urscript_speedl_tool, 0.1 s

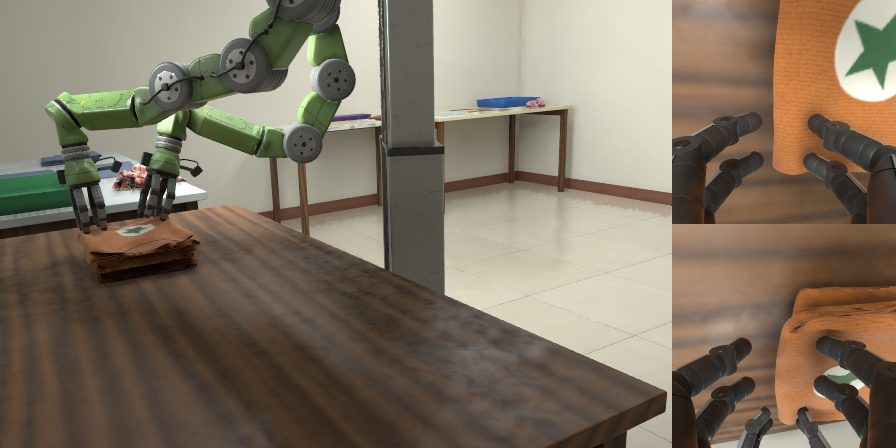R -445 299 1415, -26 92 -30, 49 -14 -86, 51, tips 19 -33 147, 18 34 147, -18 33 146, -18 -33 147. L -562 308 1350, 12 99 -10, 50 -15 -86, 35, tips 18 26 146, 18 -25 146, -18 -25 146, -18 25 146. Base. Camera 1156, -1 24 97, 100 5 0

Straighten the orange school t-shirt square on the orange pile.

speedl(in_tool([0.000, -0.020, -0.006, 0.05, 0.02, -0.02]), a=5) # right
rq_move(153) # right
set_thumb([0.000, 0.000, 0.000]) # right
set_index([0.000, 0.000, 0.000]) # right
set_middle([0.000, 0.000, 0.000]) # right
set_ring([0.000, 0.000, 0.000]) # right
speedl(in_tool([0.001, -0.023, -0.002, 0.03, 0.03, 0.01]), a=5) # left
rq_move(184) # left
set_thumb([0.000, 0.000, 0.000]) # left
set_index([0.000, 0.000, 0.000]) # left
set_middle([0.000, 0.000, 0.000]) # left
set_ring([0.000, 0.000, 0.000]) # left
set_base([0.000, 0.000, 0.00])
